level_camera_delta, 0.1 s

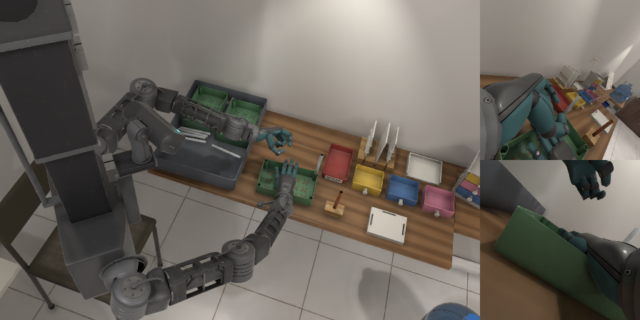R 271 1523 1064, 14 86 50, 22 -52 83, 29, tips 56 104 74, 27 144 96, 4 153 101, -18 145 97. L 266 1338 1097, 69 44 -57, -64 2 -76, 13, tips 17 -27 106, 18 -67 108, 6 -44 74, -10 -40 66. Base. Camera 1500, 5 79 61, 100 -6 0

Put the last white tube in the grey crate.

R492525495499500501485t500500500i498483515m500500500r500495505 L540512496488505488501t500500500i500500500m500500500r500500500 B500500500
